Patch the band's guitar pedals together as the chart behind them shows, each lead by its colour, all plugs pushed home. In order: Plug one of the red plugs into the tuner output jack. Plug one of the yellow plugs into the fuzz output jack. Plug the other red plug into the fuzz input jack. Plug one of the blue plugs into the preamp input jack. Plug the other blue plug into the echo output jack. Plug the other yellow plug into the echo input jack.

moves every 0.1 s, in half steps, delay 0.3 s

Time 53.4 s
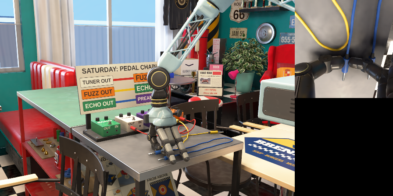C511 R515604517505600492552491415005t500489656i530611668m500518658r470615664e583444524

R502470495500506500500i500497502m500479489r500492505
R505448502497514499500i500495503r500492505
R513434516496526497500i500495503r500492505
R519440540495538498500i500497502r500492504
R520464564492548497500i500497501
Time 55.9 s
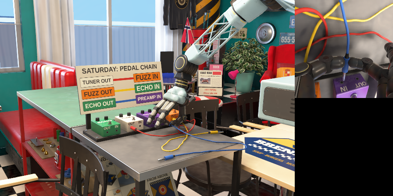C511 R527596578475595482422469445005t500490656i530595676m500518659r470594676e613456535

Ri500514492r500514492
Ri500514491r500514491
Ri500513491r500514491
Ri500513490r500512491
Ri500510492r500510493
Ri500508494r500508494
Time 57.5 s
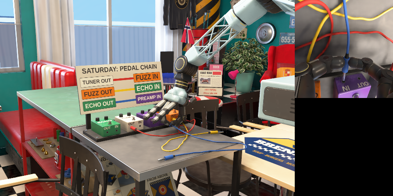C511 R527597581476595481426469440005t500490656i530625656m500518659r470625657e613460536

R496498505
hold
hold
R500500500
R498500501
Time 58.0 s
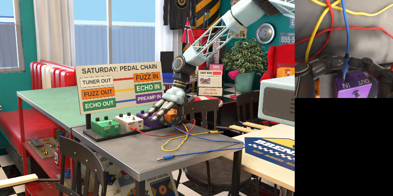C511 R526597583476595481426469440005t500490656i530625656m500518659r470625657e612461536

R495500507
R490500515
R486500516
R484500522i500501499r500502498
R485502524501500502500
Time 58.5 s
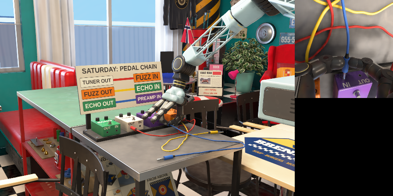C511 R525597583476595481426469440005t500490656i530625656m500518659r470625657e612461536

R485502524
R483500527r500502498
R483502527
hold
hold
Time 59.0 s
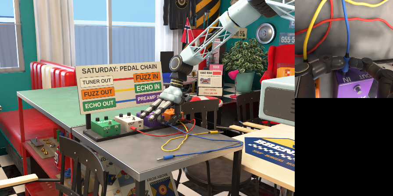C511 R523597586476595482426470440005t500490657i530626656m500518659r470626656e609463536

R494500510
R497500506
R498502505
hold
hold
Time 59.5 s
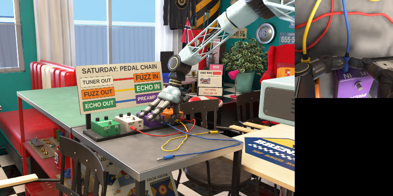C511 R522597588476596482425471440005t500490657i530626655m500518659r470626656e607464536

R496500502498500501500t500507496m500489495r500501499
R497500499500500500500t500500501m500499500r500501500
R495500498t500499500m500501500
R495500498
R494500497t500499499r500500501
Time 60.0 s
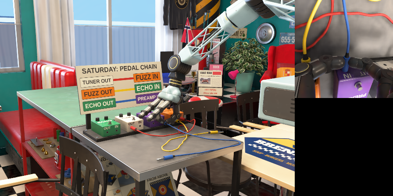C511 R522597588477596483425471440005t500490657i530626655m500518659r470626656e607464536

R494498497t500499499m500501500r500498503
R493494495t500496499m500504500r500498502
R494488497m500503500r500501500
R501478497500496500500t500497499m500501500
R509468491502488499500m500499500
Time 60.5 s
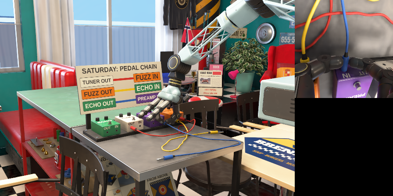C511 R521597588476596483425471440010t500486658i530626655m500520659r470625657e607463536

R509460461504476498500t500501499m500498500
R506460429503466496500t500497500i500499501r500499501
R501474402503460494500t500495501m500498501
R499492390505458493500m500499501
R498500384504456495500i500499501
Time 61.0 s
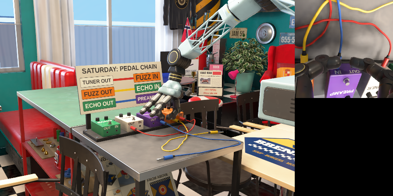C511 R522588579480596481436473428015t500483657i530626655m500521659r470626656e609453534

R497500382504456495500
R500500383504456495500
R498500384505456497500
R498500384505456497500
R500500383505458497500
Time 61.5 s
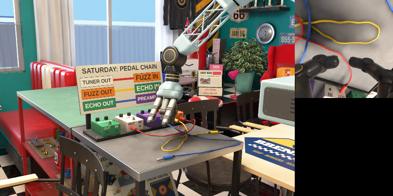C511 R523587551492598481466480408018t500478658i530625657m500520660r470625657e605442529

R498500384506458499500
R499500386506456499500
R499504399506456499500
R500508419506458499500e459484478
R500510453504466500500e474496489
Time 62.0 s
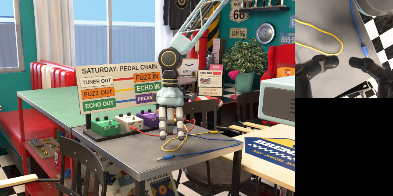C511 R522588519500599487506487401019t500478658i530625657m500520660r470625657e595429520

R500510482503478501500
R500508496500488500500
hold
hold
hold
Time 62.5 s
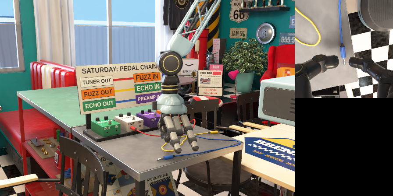C511 R522590504503600492537491408019t500478658i530625657m500520660r470625657e585425514

R500518500500492500500t500498500m500501500
R502536499500486500500t500497500m500503500
R504550500500484500500
R504552498500486500500m500502500
R501542497
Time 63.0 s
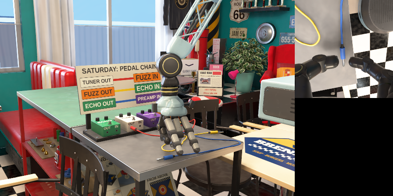C511 R523594504504600492542491410020t500477658i530625657m500521660r470625657e584429516

R500528500
R500512500
hold
hold
R502504499500498500500t500502501m500498500
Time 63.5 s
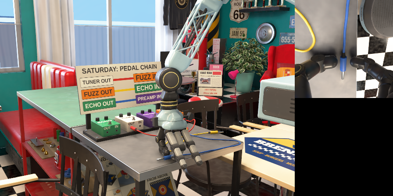C511 R523604504504600492548491413024t500475657i530625657m500523660r470625657e579436518

R502506499500496500500t500505501m500495500
R502506499t500505501
Rm500495500
Rt500502501m500495500
Rt500502501m500495500
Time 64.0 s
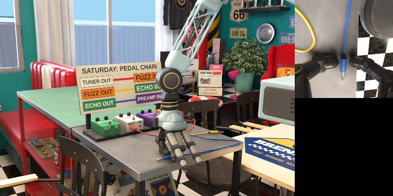C511 R523604504504600493549491413018t500478657i530625657m500520660r470625657e579435518

Rt500502501m500495500
Rt500503501m500499500
Rt500503498i500498502m500492495r500498502
Rt500508495i500495505m500483489r500494505
R502500499t500512492i500491508m500477484r500491508
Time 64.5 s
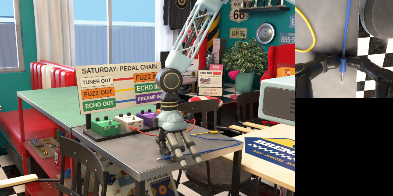C511 R523604505504600493549492413009t500482657i530625657m500514661r470625657e579435518

R503476496500504500500i500491507m500479486r500492507
R501450497500510500500t500513493i500492506m500478487r500492506
R483432507497526499500i500492506m500479488r500492506
R462432518495542498500t500513493i500492505r500493505
R437458535495554498500i500492505
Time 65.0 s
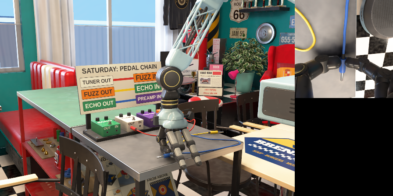C511 R523599504504600493546492412005t500483656i530615665m500512658r470615665e581431517

R419486547493560499500
R410500552493562499500i500493504m500479487
R411502553494562501500
R411502551495560503500i500494503
R412502553495560503500
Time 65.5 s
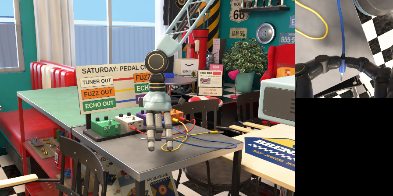C511 R506589514500599486498486401005t500483657i530605672m500511659r470606671e580432517

R412504555495562503500i500497501r500502499e465538502
R415506553497562504500i500497501e462538502
R422512550498558505500i500496501e463536499
R434522546498552505500e464534496
R457530538498540505500
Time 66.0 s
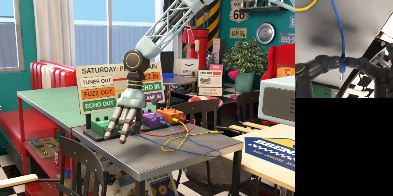C511 R481590528490598484444481420005t500483657i530598675m500511659r470607671e571443518

R475528526500528504500
R492518515501514502500
hold
R500500500
hold
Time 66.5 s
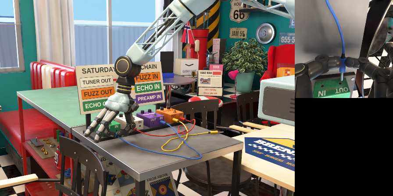C511 R470596536482597486421478443005t500483657i530594676m500511659r470608670e564451518

R498500501501500502500
R496500505
R495502507
R494502510
R494502510
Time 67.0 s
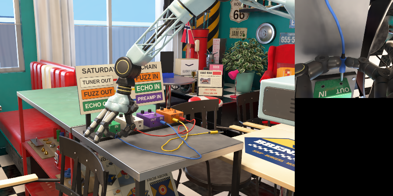C511 R470597537482597487421477443005t500483657i530594676m500511659r470608670e564451518

R494500510
R493500508
R493500508
R495500507
hold
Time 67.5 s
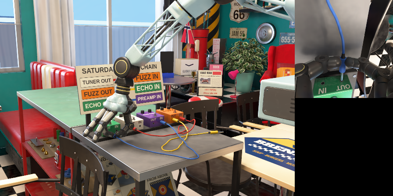C511 R468597540481597487421477443005t500483657i530594676m500511659r470608670e563454519

R499498503
hold
hold
R495500507
R491500514499502498500
R489500517
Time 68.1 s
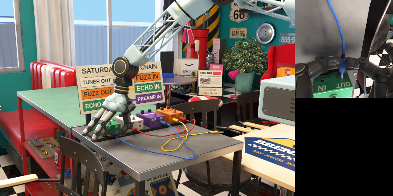C511 R467597541482597487421477443005t500483657i530594676m500511659r470608670e563455519

R486500521
R486500521
R485498524t500514492m500480488
R486498525t500513493m500478486
R486500521
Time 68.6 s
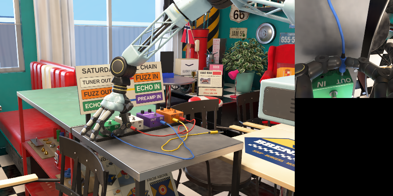C511 R465597544482597486421478444005t500483657i530594676m500511659r470608670e561458519

hold
hold
R496500509
R498500505
R500500504
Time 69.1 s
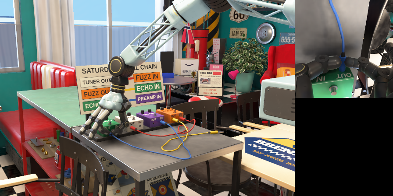C511 R463597546482597486420478444005t500483657i530594676m500511659r470608670e560460519

hold
hold
R499500503t500507497m500488494
R500500500t500500499m500499500
Rt500499500m500501500
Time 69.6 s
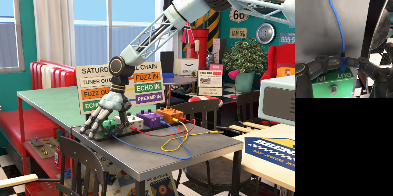C511 R464597546482597487420478444005t500483657i530594676m500511659r470608670e561459519

hold
Rt500499500m500501500
R500500500t500499500i500502499m500501500r500501499
R500496500t500495500i500504498m500506500r500502499
R502490499500502500500t500491501i500516492m500511500r500509493
R505476497502508499500i500520489m500509500r500511492
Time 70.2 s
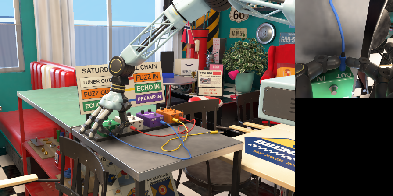C511 R464597546482597487420478444008t500481657i530594676m500513659r470608670e561459519

R514464497502516499500t500497500i500516490r500510492
R543460505502530499500i500514490r500509492
R578464516501544497500t500502500i500511492r500505495
R602476523500550496500r500503497
R612492525500550496500i500504496r500506494
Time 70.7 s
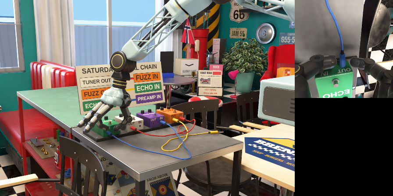C511 R466591546481598489416478451026t500474658i530614665m500523660r470619662e562453518

R617500529500550496500
R617500529500550496500i500501499
R617500529500550496500
R615500530500550496500
R615500530500550496500
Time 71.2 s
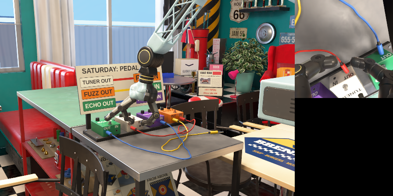C511 R498587554481598500402481500024t500475658i530624657m500523660r470618662e574431513

R617500529500550496500
R616500527497548495500
R614500528497548495500
R615502530498550496500
R615500530498550496500
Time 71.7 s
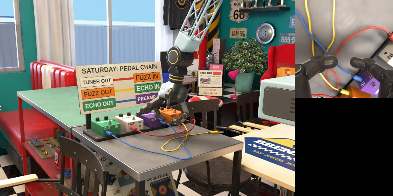C511 R527587561486599507411484542024t500475658i530625657m500523660r470619662e581423511

R617498529497550495500
R615500530497550495500
R604504527498550496500
R588508522496550497500
R554512512496542497500
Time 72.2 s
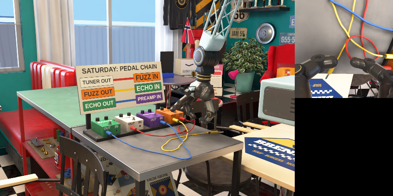C511 R562587570493599509444488582024t500475658i530625657m500523660r470619662e591418512

R522512507499530498500
R503508501499516498500
hold
hold
R500500500
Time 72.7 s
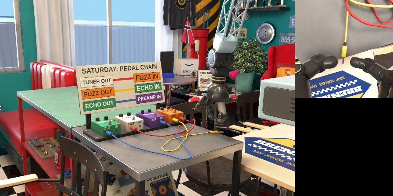C511 R575590574497600508474491596024t500475658i530625657m500523660r470619662e592420513

R500502500
R497518504500502500500
R493536508500504500500
R491550509502504499500
R492554506502504499500
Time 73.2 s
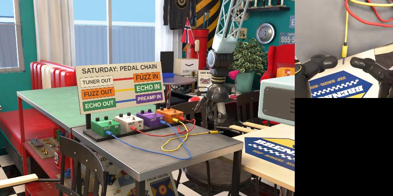C511 R575591574498600508475491596024t500475658i530625657m500523660r470619662e591422514

R496542502
R500528500
R502514499
R500504500500500500500
hold
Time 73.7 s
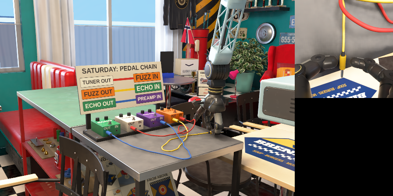C511 R573603575499600509478491597024t500475658i530625657m500523660r470619662e587430518

hold
R500504500t500503500m500497500
R500506500t500504500m500496500
R498506501m500496501
Rt500503501m500496501
Rt500502501m500495500
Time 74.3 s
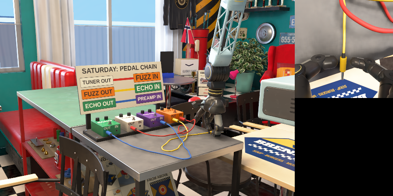C511 R573604575499600509478491597023t500476657i530625657m500523660r470619662e587432519

Rt500502501m500495500
Rt500502501m500495500
Rt500503501m500495500
Rt500498501m500499500
Rt500503498i500497503m500491495r500504496
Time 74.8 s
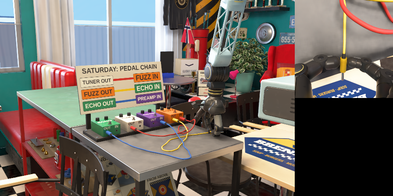C511 R573604575499600508478492597012t500480657i530625657m500516660r470619662e587432519

R500502500t500508495i500493506m500483489r500501499
R501480497500496500500t500513493i500493506m500477485r500497503
R498452492500488500500i500492506m500480487r500495504
R481430481503474501500t500515493i500492506m500479488r500494504
R455428470503460501500i500492506r500494504
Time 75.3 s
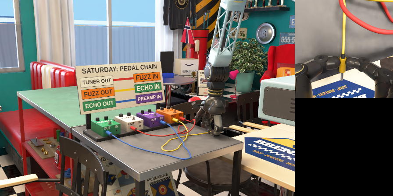C511 R573604575499600508478491597007t500481656i530622659m500512659r470618663e587432519

R421454465503448501500t500515492i500492505m500479487r500495503
R396486462503442501500i500492505m500478486r500494504
R386502458502440504500i500492505r500493504
R383502457502438504500i500492505
R386500458502438504500
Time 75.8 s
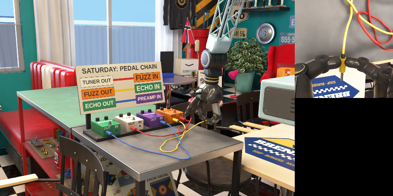C511 R563589570495599510450489586005t500483657i530610668m500511659r470609669e588419511

R385502456502440504500r500496502
R386502458500440504500
R386502458501440506500
R387502460499440507500r500497501
R386502458498440505500
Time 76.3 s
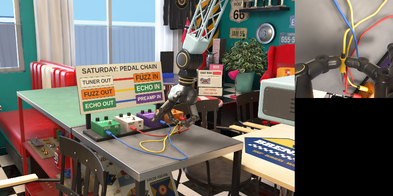C511 R532590558488599507411486544005t500483657i530600674m500511659r470602673e581422510

R387502460498440505500r500497501
R387504460498438505500r500497501
R394512470498440505500
R407522481498444505500
R436528499498456505500
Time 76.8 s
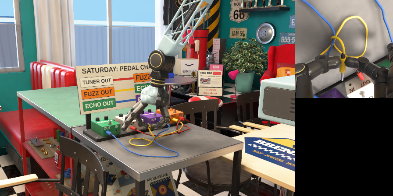C511 R497590545482598497403482482005t500483657i530600675m500511659r470597675e574434515

R468530512498470505500
R490520512497484504500
R498506505
hold
R502498499501502502500
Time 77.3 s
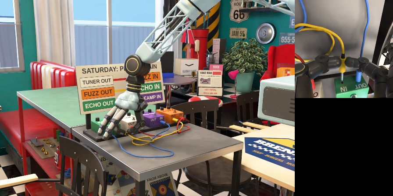C511 R479597543482598487420478444005t500483657i530600675m500511659r470595676e571451522

hold
hold
hold
hold
hold
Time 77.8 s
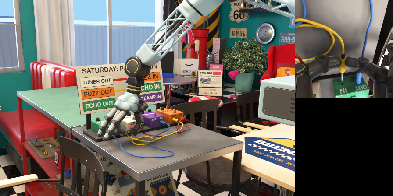C511 R479597543482597487421477444005t500483657i530600675m500511660r470595676e571451522

R496500505
R493502508500502500500
R491502509
R493500508t500514491m500479487
R495498507
R495500507
R493500508
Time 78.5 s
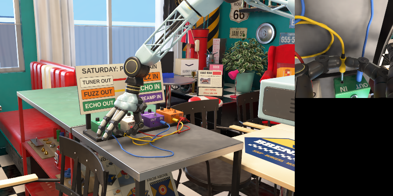C511 R478597545482597487420477444005t500483657i530600675m500511660r470595676e571452522

R493500508
hold
hold
R500500500
hold
